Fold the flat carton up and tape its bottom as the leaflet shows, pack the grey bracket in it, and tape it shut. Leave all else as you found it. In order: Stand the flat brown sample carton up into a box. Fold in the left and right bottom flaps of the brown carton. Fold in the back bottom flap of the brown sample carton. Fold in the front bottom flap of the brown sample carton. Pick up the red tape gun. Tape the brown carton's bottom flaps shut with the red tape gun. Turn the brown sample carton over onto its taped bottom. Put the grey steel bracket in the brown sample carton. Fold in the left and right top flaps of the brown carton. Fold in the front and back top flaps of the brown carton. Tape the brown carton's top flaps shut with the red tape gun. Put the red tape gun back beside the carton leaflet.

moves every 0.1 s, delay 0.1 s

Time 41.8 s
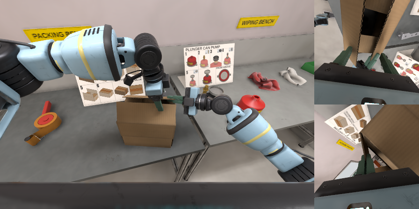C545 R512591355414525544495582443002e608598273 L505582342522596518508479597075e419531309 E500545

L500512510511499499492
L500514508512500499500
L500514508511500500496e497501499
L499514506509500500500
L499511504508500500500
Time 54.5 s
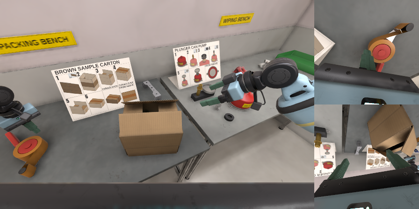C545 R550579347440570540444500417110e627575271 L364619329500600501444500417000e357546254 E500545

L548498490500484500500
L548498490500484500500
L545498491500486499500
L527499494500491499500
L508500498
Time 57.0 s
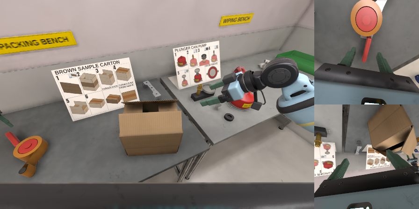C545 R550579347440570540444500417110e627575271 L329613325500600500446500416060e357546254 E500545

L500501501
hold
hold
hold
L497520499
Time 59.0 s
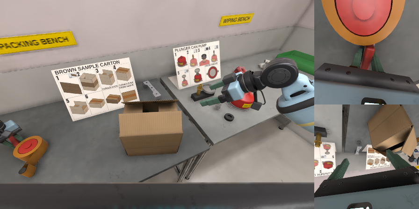C545 R550579347440570540444500417110e627575271 L326643325500600500447500415022e361557263 E500545

hold
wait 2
L500479500
L501458500
L507453500500498499500e492477484
L516461499499497499500
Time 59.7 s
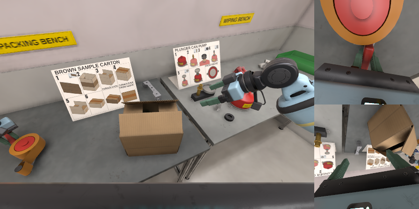C545 R550579347440570540444500417110e628575270 L327635325499600501446500416022e359553259 E500545

L525470500499497499500
L532480499499496499500
L540488499500495499500
L546493498500494499500
L550495498500494498500
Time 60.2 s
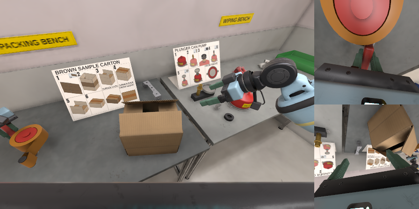C545 R550579347440570540444500417110e627575271 L341621325498600500453500412022e356547251 E500545

L551496499500494498500
L551497499499494499500
L550497499499494499500
L550497499500494498500
L551497498500494498500e503497511
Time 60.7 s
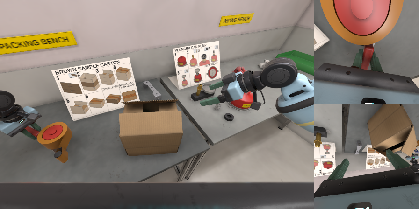C545 R550579347440570540444500417110e627575271 L369619324498600500464499407022e356547250 E500545

L551497498500494499500
L547497499500495499500
L529499498499497498500
hold
L500498500
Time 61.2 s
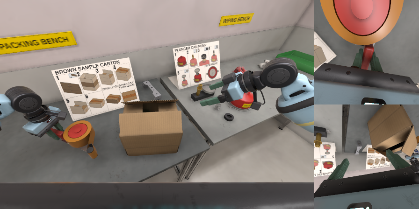C545 R550579347440570540444500417110e627575271 L392619323498600500473499404022e357546257 E500545

hold
hold
hold
L501498500500500498500
hold
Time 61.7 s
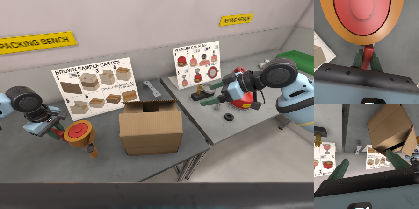C545 R550579347440570540444500417110e627575271 L392619323499600500473499404022e358546257 E500545

hold
hold
hold
B498495505
B494488514
B491480523
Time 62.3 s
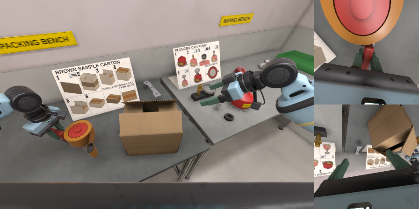C545 R550579347441570540444500417110e628575271 L393619323500600500473500404022e358546256 E500545

B489473530
B487470534
B487470535
B488472532
B490477526
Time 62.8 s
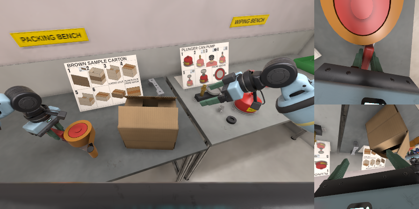C545 R550579347440570540444500417110e627575271 L392618323500600500473500404022e357546257 E500545

B493484518
B497492509
hold
hold
hold
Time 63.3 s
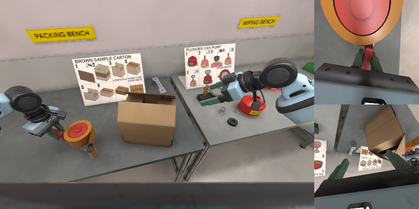C545 R550579347440569540444500417110e627575271 L392618323500600500473500404022e357546257 E500545

hold
hold
hold
hold
L500517500
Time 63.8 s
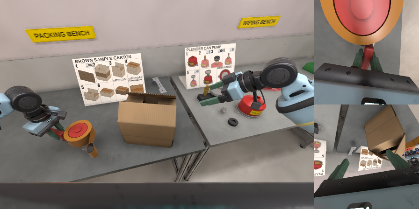C545 R550579347440570540444500417110e627575271 L393618323500600500473500404022e357546257 E500545

L500534500
L500537499
L500530500
L500525500
L500523499
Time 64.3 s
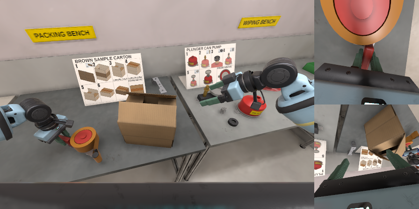C545 R550579347440570540444500417110e627575271 L392633323500600499473499404022e359551260 E500545

L500520499
L501517499501500500533
L501510500
hold
hold
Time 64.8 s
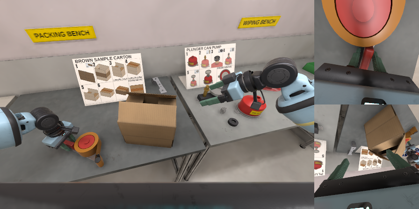C545 R550579347440570540444500417110e627575271 L393643323499600501473500404042e360554262 E500545

hold
hold
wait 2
L499480500499500499500
L498462500499500496506e494486489
L495462501497500490500
